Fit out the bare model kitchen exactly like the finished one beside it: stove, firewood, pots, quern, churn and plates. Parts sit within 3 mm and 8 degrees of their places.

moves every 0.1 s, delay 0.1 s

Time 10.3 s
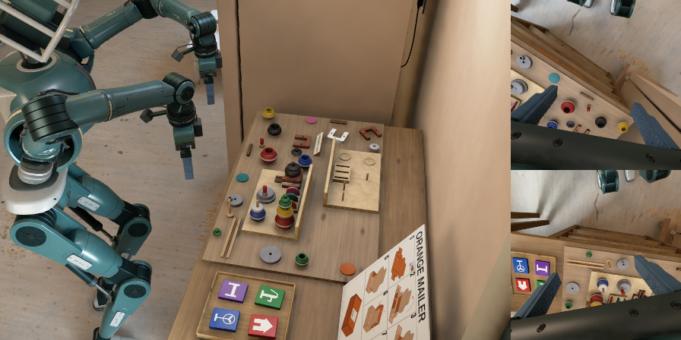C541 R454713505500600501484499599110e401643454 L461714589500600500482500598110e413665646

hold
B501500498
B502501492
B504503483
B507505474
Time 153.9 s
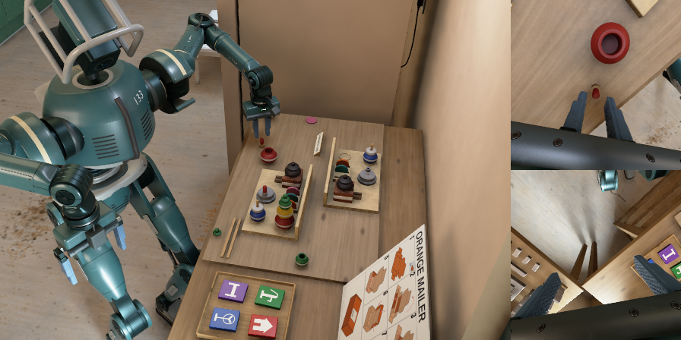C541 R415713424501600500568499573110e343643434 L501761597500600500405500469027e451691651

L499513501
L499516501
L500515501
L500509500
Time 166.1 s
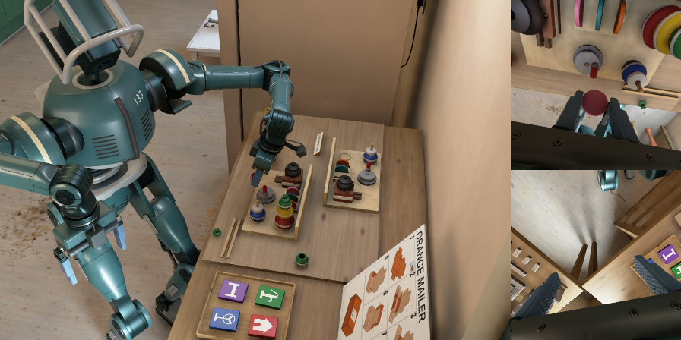C541 R415713424501600500568499573110e343643434 L495747521466594510473500404038e513706589

L477501447503498515500
L478505448503497515500
L478512449503497514500
L479519451502497513500
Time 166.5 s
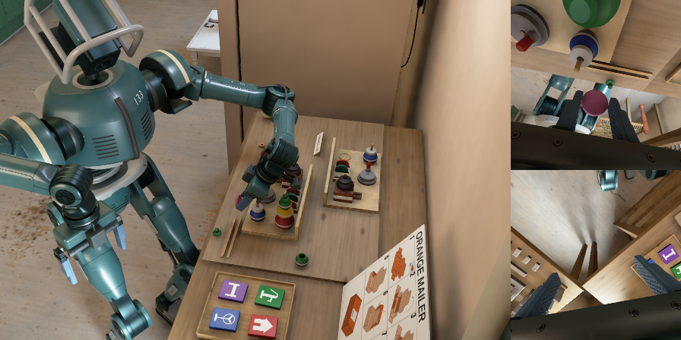C541 R415713424501600500568499573110e343643434 L483750495444581514477501403038e512713565

L483527460502498511500
L488534471501499509500
L493532483500499505500
L498525493
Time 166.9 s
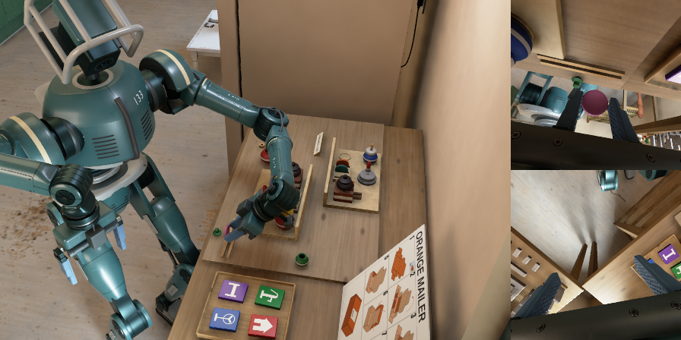C541 R415713424501600500568499573110e343643434 L479762484435574515479500402038e506720551

L500514499
hold
hold
hold
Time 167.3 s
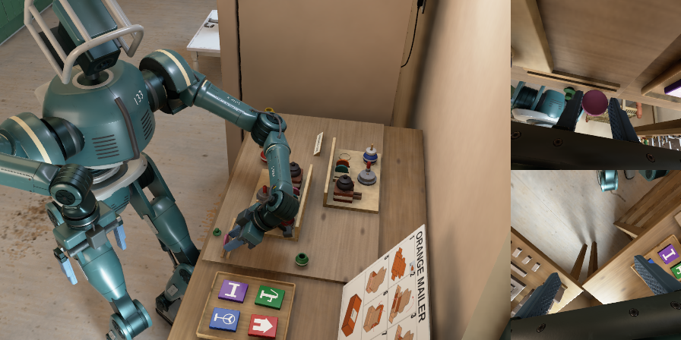C541 R415713424501600500568499573110e343643434 L478765484435575514479500402038e506721551

L501503498500499500500
L502506496
L501508497
L500507498
L499505499
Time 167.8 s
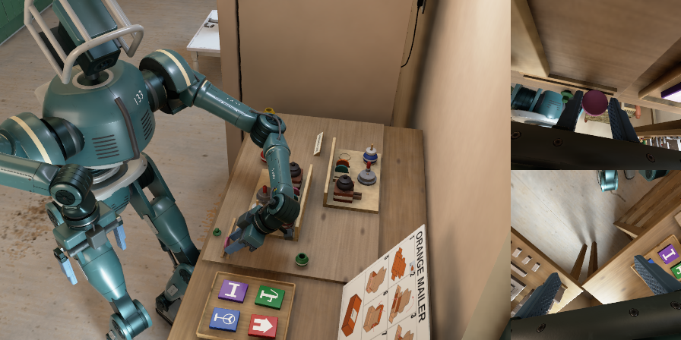C541 R415713424501600500568499573110e343643434 L479768483435575514480500402038e505722550

hold
hold
L500501500500500500518
hold
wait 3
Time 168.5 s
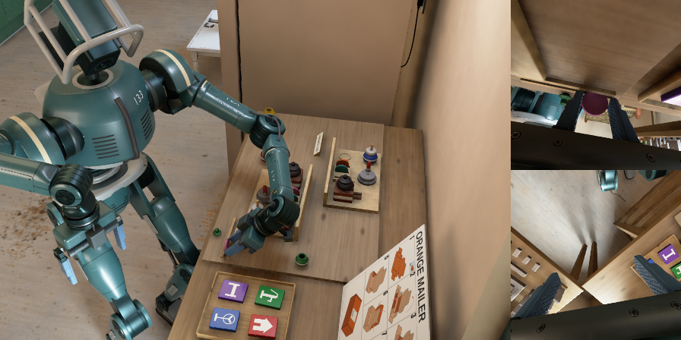C541 R415713424501600500568499573110e343643434 L479769483435574514480500402038e505723549

hold
L500500500
hold
hold
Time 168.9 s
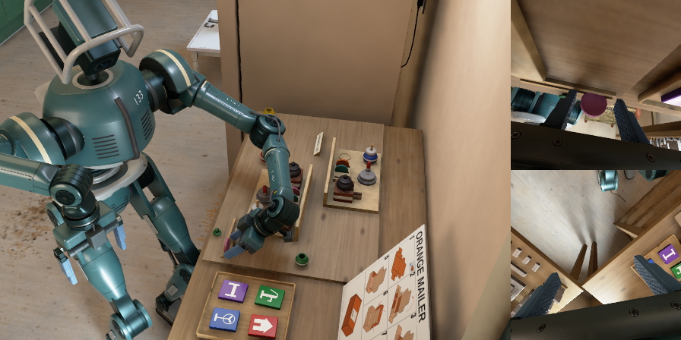C541 R415713424501600500568499573110e343643434 L479769483435575514480500402056e505723549

hold
L500491500
L500483500
L500478500500501499500
L500477501500504498500
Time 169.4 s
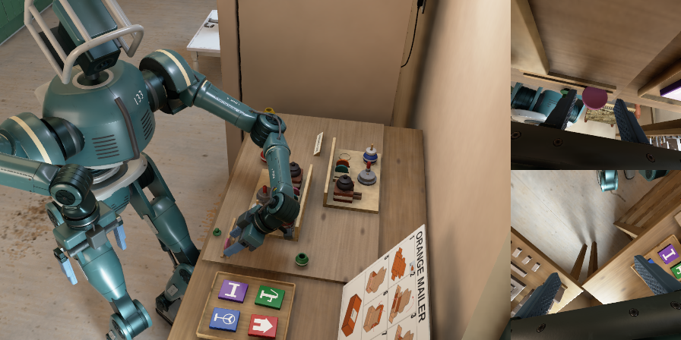C541 R415713424501600500568499573110e343643434 L479764483435575514480500402056e506720550

L500483502498513494500
L500491503497522490500e501478485
L499496503496527489500e501472483
L500498503494528489500e501473486
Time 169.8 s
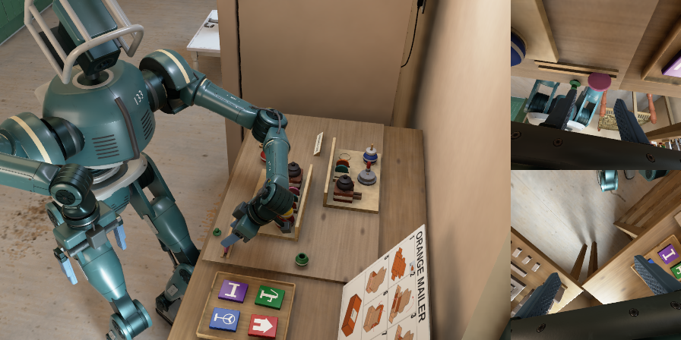C541 R415713424501600500568499573110e343642434 L479758484451583527452500412056e507711544

L500499502492529489500
L501499501491528490500e501478493
L500500501490528491500
L500499500489529492500
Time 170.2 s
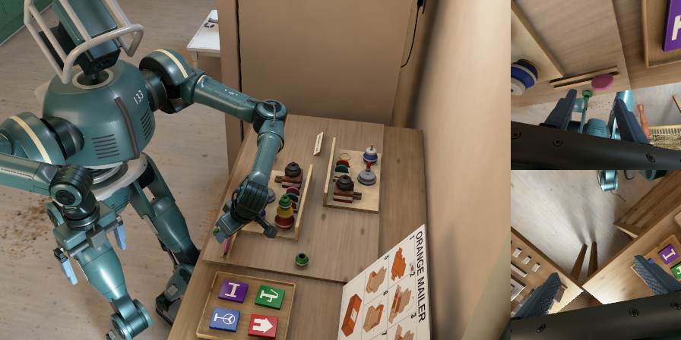C541 R415713424501600500568499573110e343643434 L479757485478593530420500441056e507702541

L499500499489529494500
L499500498488528495500
L499500498487528496500
L498501498487528497500
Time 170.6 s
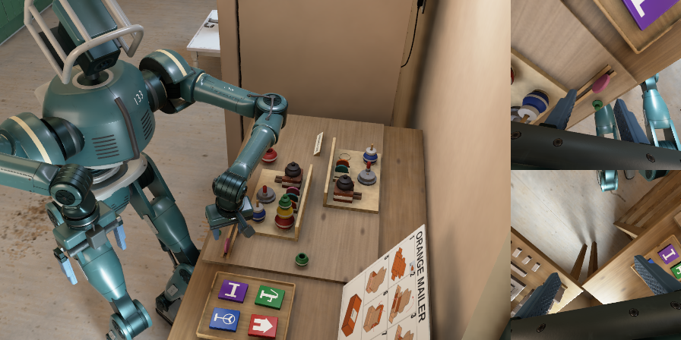C541 R415713424501600500568499573110e343643434 L478757484497598518402500481056e508700544

L497502498488526499500
L497503498489524501500
L497505498492518501500
L498505499495511501500
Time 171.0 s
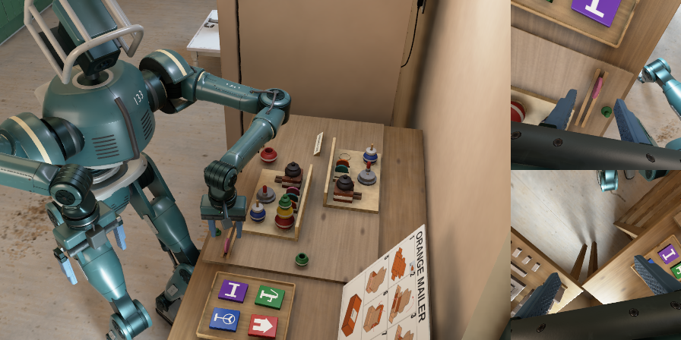C541 R415713424501600500568499573110e343643434 L477759483500600502401500517056e510701549

L499504500498505500500
hold
L500500500500500500500
hold
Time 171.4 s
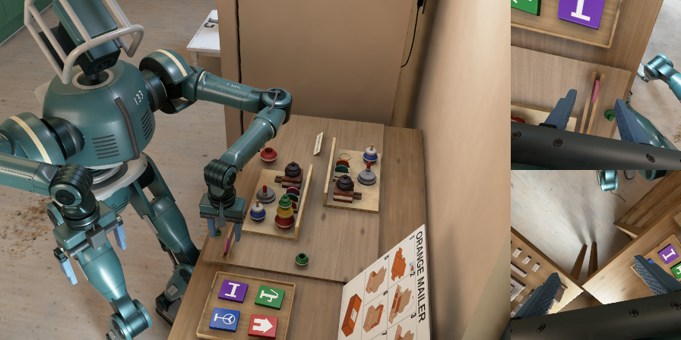C541 R415713424501600500568499573110e343643434 L477760483500600500402500521056e511701550

L500501500500500501466
L500507501
L501512502
L501514501
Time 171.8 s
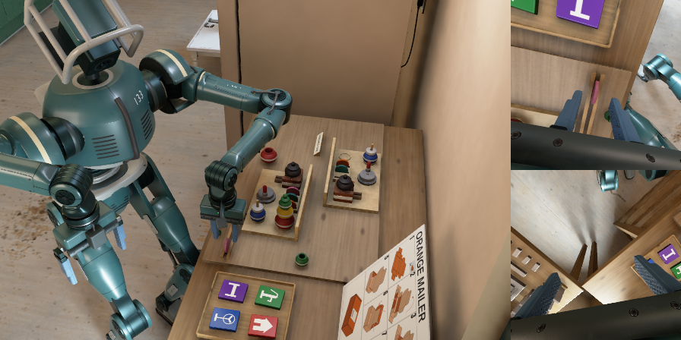C541 R415713424501600500568499573110e343643434 L477762484499600500402499521032e511703550

L500513500
L500509500
L500503500
hold
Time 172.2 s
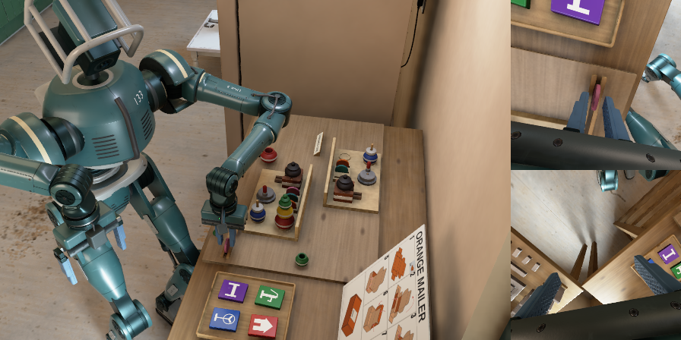C541 R415713424501600500568499573110e343643434 L477766484499600500402499521022e510705550

hold
L500499500500500500478
hold
L500500500
hold
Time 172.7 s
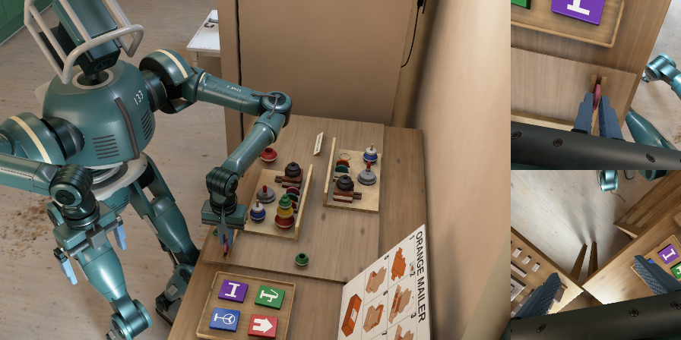C541 R415713424501600500568499573110e343643434 L477766484499600500402499521006e510705550

hold
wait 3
L500491500
L501479500500499500500
L503465503500498500500
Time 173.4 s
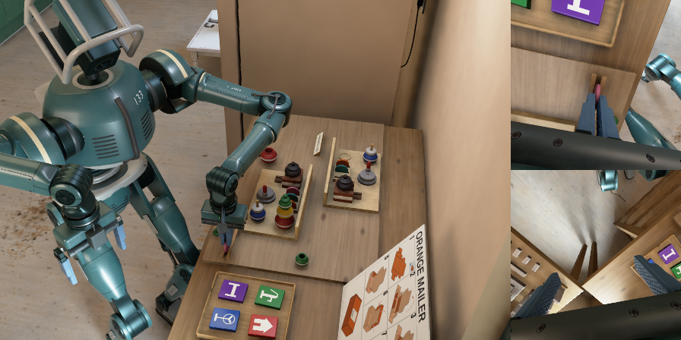C541 R415713424501600500568499573110e343643434 L477762484499600500402499521005e511703551

L507455506500496500500
L515451512500492500500e506472515
L523453518501488500500
L533461525501483500500
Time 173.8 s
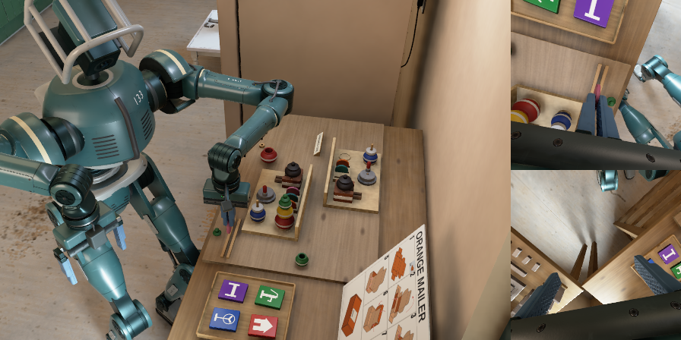C541 R415713424501600500568499573110e343643434 L482744487500600500401500512005e513692557

L539472530500480500500
L544484534500477500500
L545492536500476500500
L546499536501476500500
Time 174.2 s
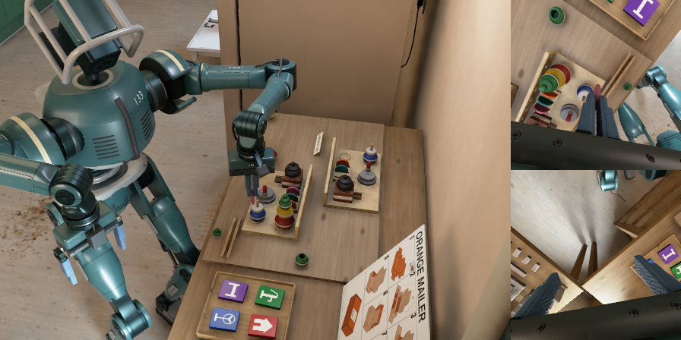C541 R415713424501600500568499573110e343643434 L500733501499600499402499480005e515689576

L547504536501475500500
L547508536500475500500
L546510536500476499500
L546512536501476499500e493502529
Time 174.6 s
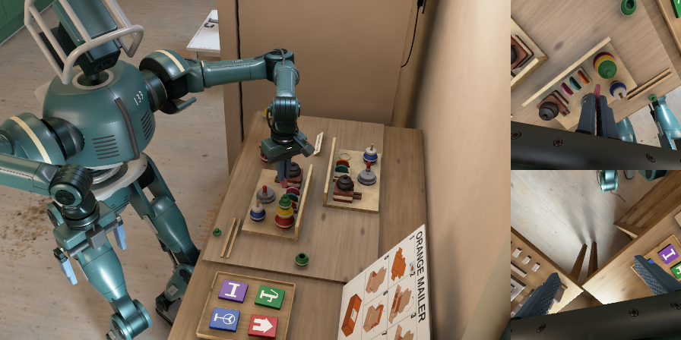C541 R415713424501600500568499573110e343643434 L523735518499600499419499442005e513691592

L546514536501476500500
L546514535500476500500
L545516535500476499500
L544518535500477499500
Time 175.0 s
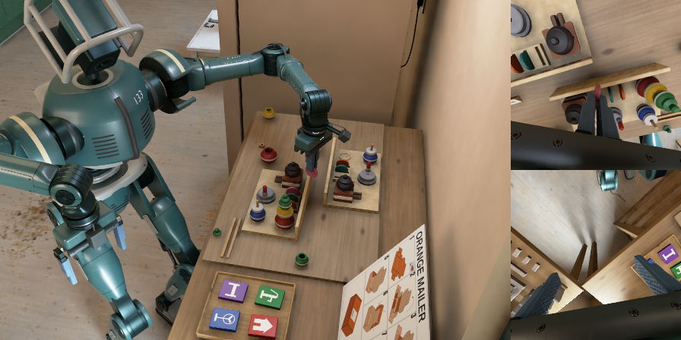C541 R415713424501600500568499573110e343643434 L541741532499600500442499419005e511693601

L542521533500478499500
L539525530501480499500
L533526525501483500500
L521524516500488500500
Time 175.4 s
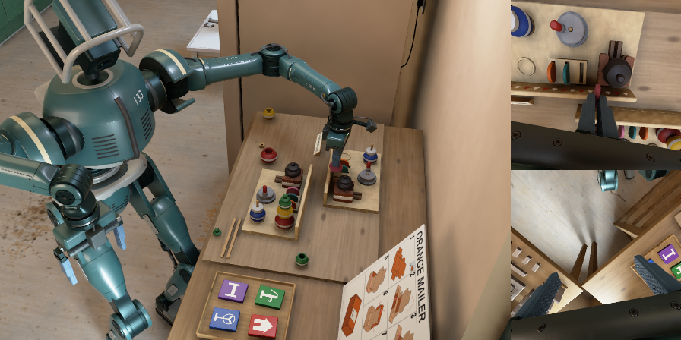C541 R415713424501600500568499573110e343643434 L561752547499600500474500404005e510696602

L510520507500494499500
L504511502
L501503500
hold
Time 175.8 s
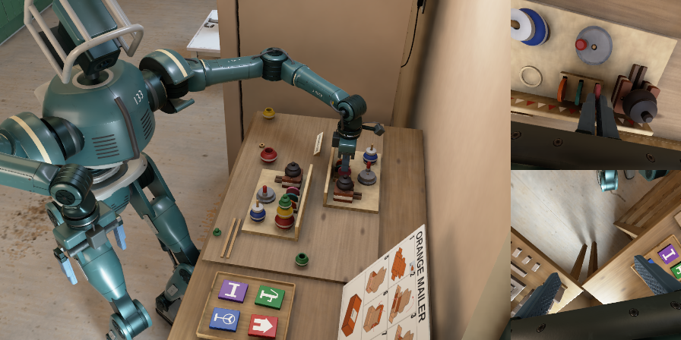C541 R415713424501600500568499573110e343643434 L563758549500600500479500402005e510698602

hold
L497503500499500501500
L495507500
L495508501
